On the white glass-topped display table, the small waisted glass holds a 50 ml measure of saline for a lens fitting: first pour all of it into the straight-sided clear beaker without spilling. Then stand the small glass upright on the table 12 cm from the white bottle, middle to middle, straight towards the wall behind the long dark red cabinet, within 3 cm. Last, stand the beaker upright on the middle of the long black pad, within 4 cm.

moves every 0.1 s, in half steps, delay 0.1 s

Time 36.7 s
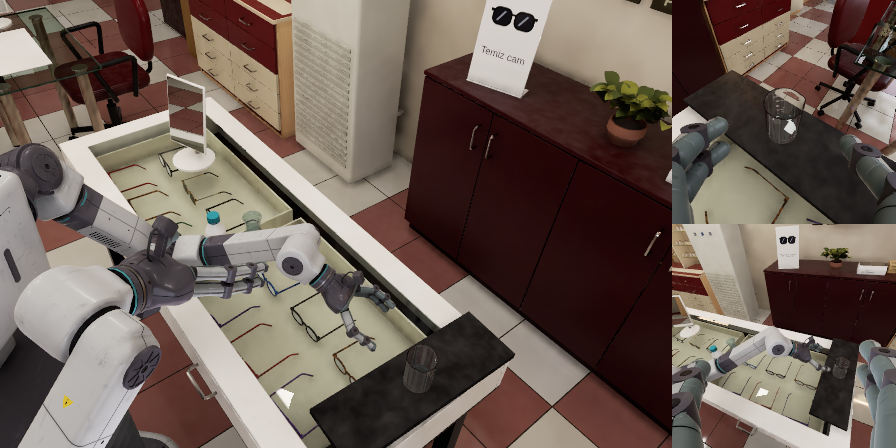C542 R459633380540545579588503453126t500425646i512574647m488574647e396669276 L528737431576558471464500407098t500558645i512443647m488444647e397730477

hold
hold
hold
hold
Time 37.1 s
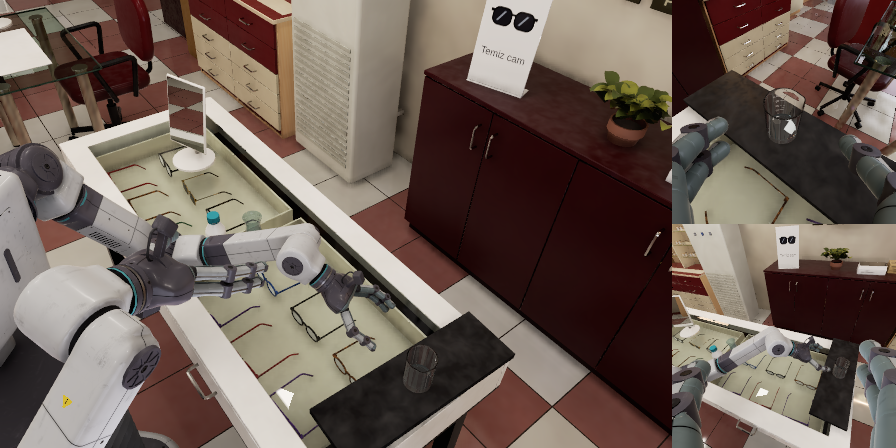C542 R459633380540545579588503453126t500425646i512574647m488574647e396669276 L528737431576558470464500407098t500558645i512443647m488444647e397730477

hold
hold
hold
hold
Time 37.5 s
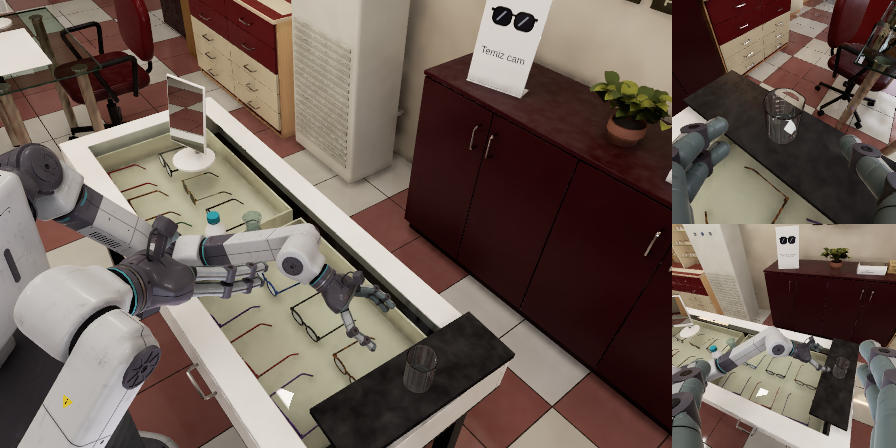C542 R459633380540545579588503453126t500425646i512574647m488574647e396669276 L528737431576558470464500407098t500558645i512443647m488444647e397730477

hold
hold
hold
hold
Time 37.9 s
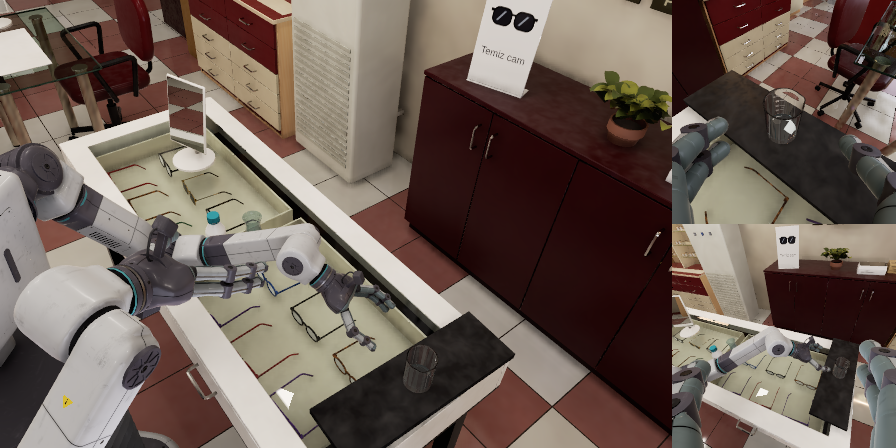C542 R459633380540545579588503453126t500425646i512574647m488574647e396669276 L528737431576558470464500407098t500558645i512443647m488444647e397730477

done
